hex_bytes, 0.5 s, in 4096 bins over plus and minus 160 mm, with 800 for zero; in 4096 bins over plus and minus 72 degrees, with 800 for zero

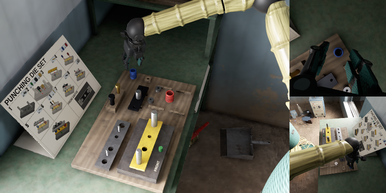R -68 946 1126, -14 94 30, 92 1 40, 50. Camera 1080, -1 72 69, 100 1 0

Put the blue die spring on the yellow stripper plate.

877852A028078197C28DD
